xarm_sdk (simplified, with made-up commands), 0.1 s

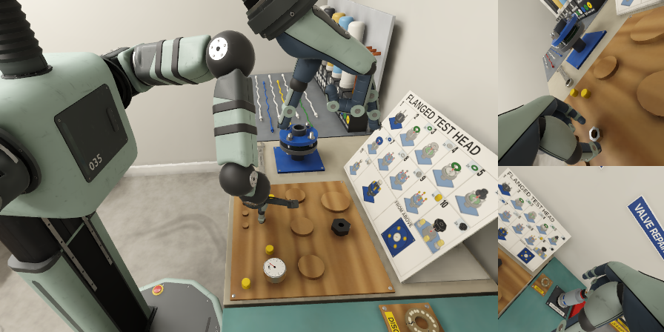R 509 -106 427, -1 0 -100, 100 1 -1, 61, tips 13 -11 103, 13 89 104, 5 37 62, -9 34 56. L 397 130 28, 0 0 -100, 12 -99 0, 21, tips 12 -16 105, 12 -62 105, 6 -37 62, -8 -33 55. Base. Camera 464 -390 573, -14 79 -59, 99 13 -6
right.set_servo_cartesian([508.7, -106.1, 426.6, -179.6, 0.1, 90.3])
right.set_gripper_position(640)
right.move_thumb(12.7, -10.6, 103.2)
right.move_index(12.7, 88.9, 103.7)
right.move_middle(5.1, 36.6, 62.3)
right.move_ring(-8.6, 33.9, 55.6)
left.set_servo_cartesian([397.3, 129.8, 27.9, -179.9, 0.1, 6.9])
left.set_gripper_position(218)
left.move_thumb(12.2, -16.4, 104.7)
left.move_index(12.3, -62.4, 105.4)
left.move_middle(5.6, -36.9, 62.0)
left.move_ring(-8.1, -33.5, 55.3)
base.move(0.0, 0.0, 0.0)

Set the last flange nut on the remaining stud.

right.set_servo_cartesian([508.6, -106.1, 426.7, -179.6, 0.2, 90.3])
right.set_gripper_position(639)
right.move_thumb(12.7, -10.6, 103.3)
right.move_index(12.8, 88.0, 104.2)
right.move_middle(5.0, 36.7, 62.3)
right.move_ring(-8.3, 33.6, 55.9)
left.set_servo_cartesian([398.0, 128.9, 15.6, -180.0, 0.1, 7.2])
left.set_gripper_position(219)
left.move_thumb(12.4, -16.3, 104.7)
left.move_index(12.2, -62.5, 105.4)
left.move_middle(5.5, -36.9, 62.1)
left.move_ring(-8.1, -33.5, 55.4)
base.move(0.0, 0.1, 0.0)
